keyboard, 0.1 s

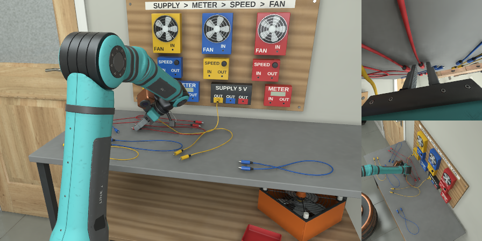R -188 483 1140, -74 66 12, -16 0 -99, 24. Camera 499, -1 37 93, 100 2 0

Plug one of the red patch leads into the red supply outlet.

> x24
